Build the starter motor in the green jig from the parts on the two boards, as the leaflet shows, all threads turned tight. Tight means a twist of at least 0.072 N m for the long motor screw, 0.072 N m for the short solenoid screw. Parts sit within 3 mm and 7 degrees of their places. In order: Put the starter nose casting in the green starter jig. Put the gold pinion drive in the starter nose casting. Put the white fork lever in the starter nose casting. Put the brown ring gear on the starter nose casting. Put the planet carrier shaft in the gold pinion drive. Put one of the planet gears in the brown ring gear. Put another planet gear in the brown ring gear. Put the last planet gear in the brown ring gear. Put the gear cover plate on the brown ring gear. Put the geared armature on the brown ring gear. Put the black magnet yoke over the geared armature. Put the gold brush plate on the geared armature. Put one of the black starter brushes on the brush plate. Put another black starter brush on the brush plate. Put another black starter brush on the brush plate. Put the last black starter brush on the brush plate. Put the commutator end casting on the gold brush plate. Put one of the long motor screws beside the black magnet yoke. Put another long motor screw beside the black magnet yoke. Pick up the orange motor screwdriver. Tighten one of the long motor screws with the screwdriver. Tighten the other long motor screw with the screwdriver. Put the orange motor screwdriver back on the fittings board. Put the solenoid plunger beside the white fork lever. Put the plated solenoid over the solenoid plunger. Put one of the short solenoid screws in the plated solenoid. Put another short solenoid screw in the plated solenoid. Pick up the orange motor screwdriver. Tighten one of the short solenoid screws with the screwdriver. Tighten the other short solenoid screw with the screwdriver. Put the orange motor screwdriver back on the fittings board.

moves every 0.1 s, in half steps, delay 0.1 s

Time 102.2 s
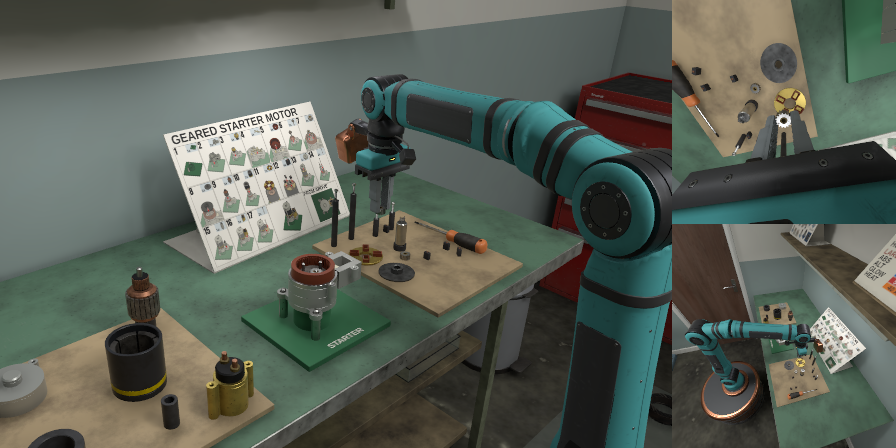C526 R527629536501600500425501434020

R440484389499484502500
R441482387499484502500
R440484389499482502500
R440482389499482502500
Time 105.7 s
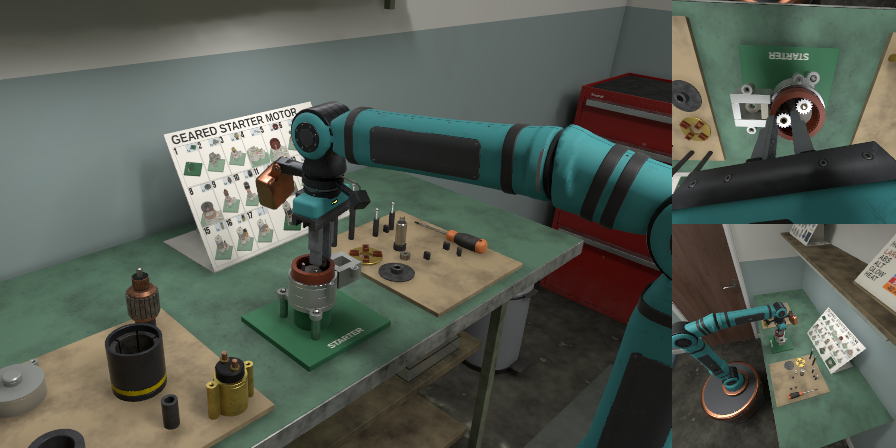C526 R499630484500600500448500415020

R501498498500500500507
hold
hold
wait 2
R503486499
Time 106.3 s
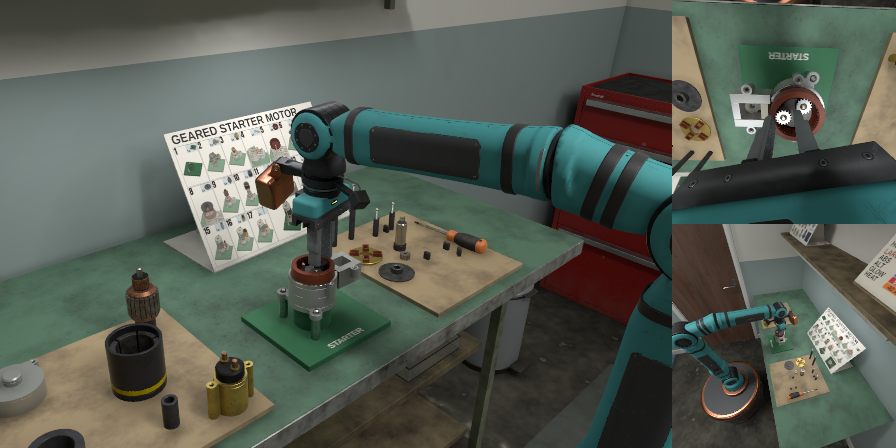C526 R499630484500600500448500415027

R505474503500504500500
R518468521500510500500
R533470543500518500500
R554482568500524500500
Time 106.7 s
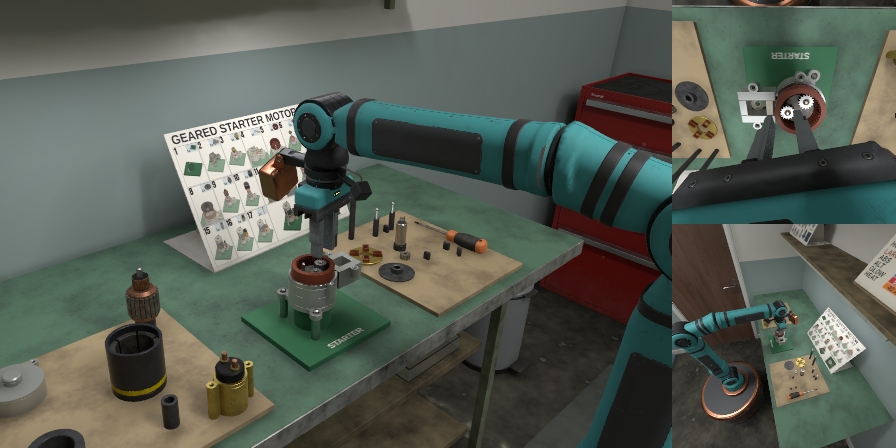C526 R500626487500600500444500417027

R568490588500528500500
R577498600500530500500
R580500604500530500523
R578502603501528498500
